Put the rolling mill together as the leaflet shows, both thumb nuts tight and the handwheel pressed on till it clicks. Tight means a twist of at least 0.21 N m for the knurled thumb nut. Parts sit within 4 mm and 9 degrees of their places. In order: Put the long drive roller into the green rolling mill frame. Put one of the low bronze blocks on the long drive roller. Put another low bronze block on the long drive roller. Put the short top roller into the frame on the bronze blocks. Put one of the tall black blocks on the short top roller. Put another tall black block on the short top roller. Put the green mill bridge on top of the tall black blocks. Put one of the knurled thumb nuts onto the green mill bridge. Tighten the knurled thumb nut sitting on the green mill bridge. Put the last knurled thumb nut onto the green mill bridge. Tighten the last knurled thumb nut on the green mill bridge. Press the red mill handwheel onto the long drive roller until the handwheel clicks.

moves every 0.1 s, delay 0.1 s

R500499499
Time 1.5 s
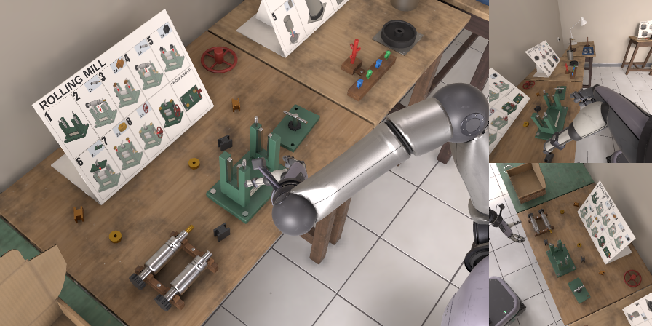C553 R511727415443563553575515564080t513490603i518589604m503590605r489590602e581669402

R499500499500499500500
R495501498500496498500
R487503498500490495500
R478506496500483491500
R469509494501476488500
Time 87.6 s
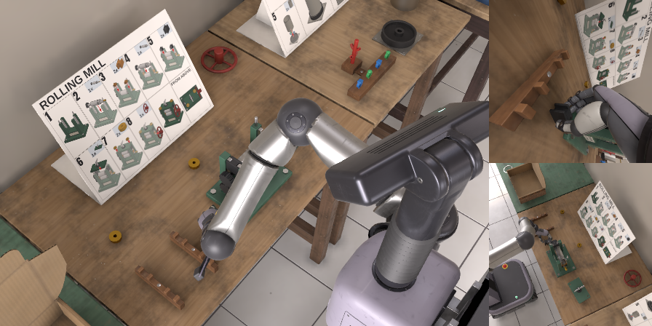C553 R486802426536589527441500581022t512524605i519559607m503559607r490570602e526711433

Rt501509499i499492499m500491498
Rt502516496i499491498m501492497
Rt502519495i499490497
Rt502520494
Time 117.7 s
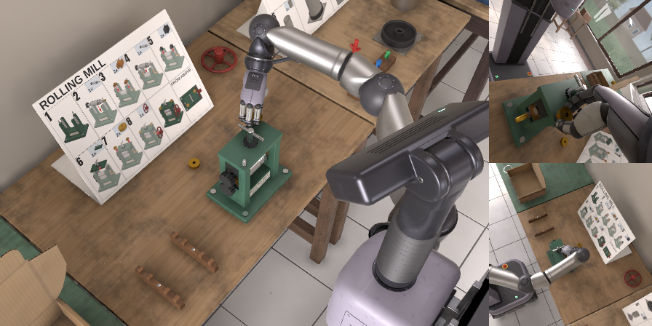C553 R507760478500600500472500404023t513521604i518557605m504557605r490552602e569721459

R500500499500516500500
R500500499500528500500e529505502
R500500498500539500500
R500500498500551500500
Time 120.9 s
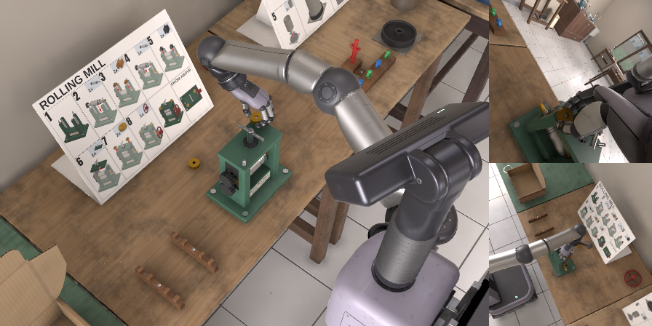C553 R507760479500600500592500460023t512521604i517556605m504557605r490552602e543703444

R500500499500489500500t500499500i500501500m500501500e496490493
R500499499500479500500t500498500i500502500m500502500r500502500e494482487
R499499500500462501500t500497500i500503500m500503500r500504500e494469478
R499499499500447500500t500497500i500504500m500504500r500505500
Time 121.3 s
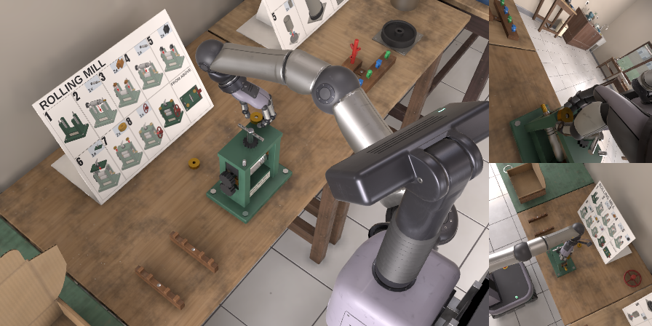C553 R507761479500600501597500476027t512519605i518558605m504559605r490553602e542700442

R499498498500438500500i500503500
R499498498500435500500t500498500r500505500
R499498498500434500500i500501500r500506500
R499498498500434500500e537469492
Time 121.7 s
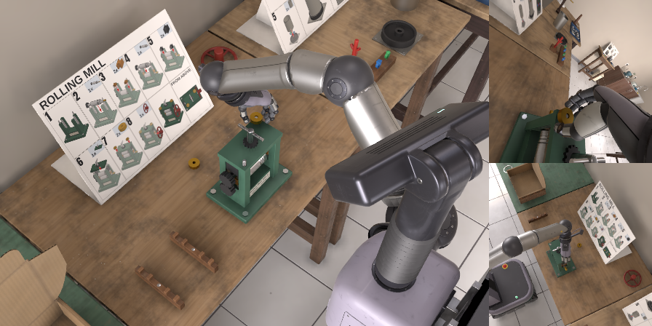C553 R506761479499600500587500549033t512516605i518562605m504562605r490559602e545686435

R499498497500434500500t501500500
R499499496500434500500e551483505
R500499496500434500500e558492512
R500499496500435500500e562502516
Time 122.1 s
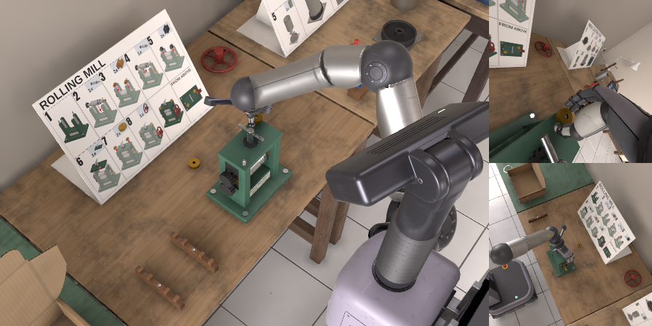C553 R506760479500600500513500599033t513516605i518562605m504562605r490563602e565676435

R501499497500435500500e562510518
R501500498500435500500
R500499498500439501500
R500499499501444501500e551540523
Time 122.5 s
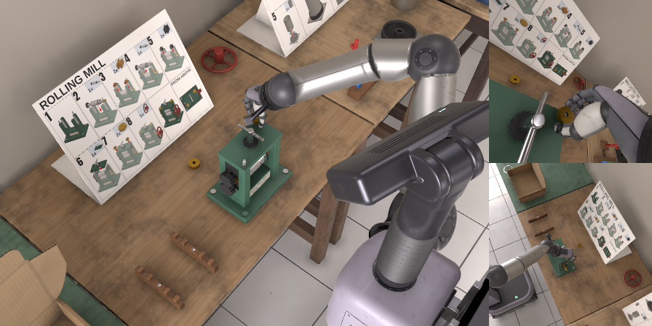C553 R507760478501600499445501584033t513516605i518562605m504562605r490563602e581679440

R500499499501448501500e547558528
R501500500501449500500
R502500501500449500500
R501499500501447500500
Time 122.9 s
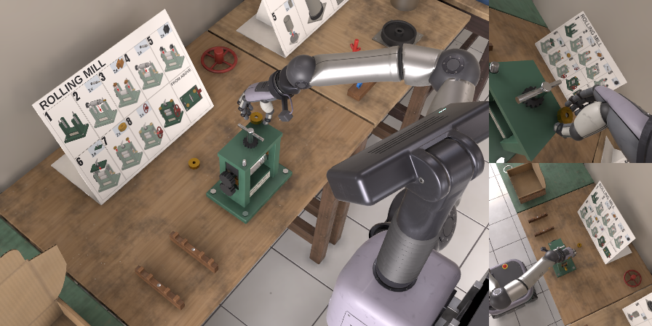C553 R507760478500600500406500534033t513516605i518562605m504562605r490563602e597696450

R501499499501445500500
R501499500500441500500
R500499500500437500500
R499499500500438501500
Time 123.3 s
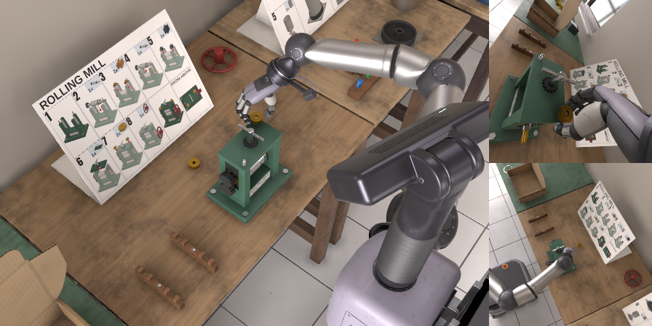C553 R508760479501600500410501457034t513516605i518563605m504562605r490563602e591708456

R498499499500444501500
R499499498499458501500
R500499498500476501500
R501499499500491500500
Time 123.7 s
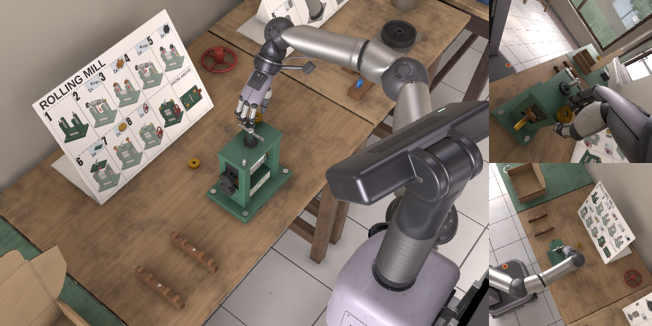C553 R507760479500600500444500417034t513516605i518562605m504562605r490563602e578709457

R501499499
hold
hold
hold
R500499498500502500500t500505500i500496500m500497500r500495500
